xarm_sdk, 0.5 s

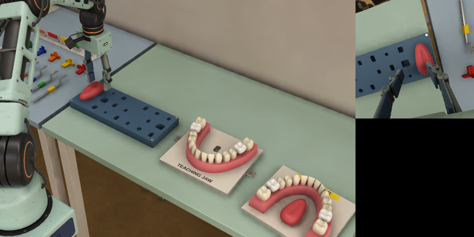R 580 280 92, 0 0 -100, 4 100 0, 61. Base. Camera -326 -671 1002, 63 44 -64, 58 -81 1
arm.set_servo_cartesian([579.6, 280.0, 91.8, 180.0, -0.2, 177.8])
arm.set_gripper_position(376)
base.move(0.0, 0.0, 0.0)

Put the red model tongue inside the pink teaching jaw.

arm.set_servo_cartesian([582.0, 310.7, 80.1, 179.7, 0.2, 180.3])
base.move(-0.1, 0.2, 0.0)
